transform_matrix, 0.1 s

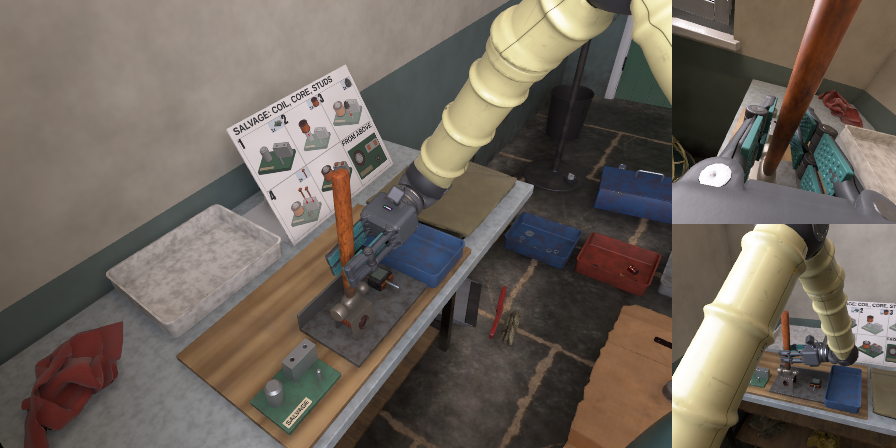R 631 97 177, -37 90 -24, 93 38 0, 29. Camera 100 297 718, 74 -26 -62, -39 -92 -8
matrix: -0.090 0.926 -0.367 0.631 0.221 0.378 0.899 0.097 0.971 -0.001 -0.239 0.177; gripper: 0.029

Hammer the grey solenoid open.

matrix: -0.108 0.908 -0.404 0.630 0.234 0.418 0.878 0.097 0.966 0.000 -0.257 0.133
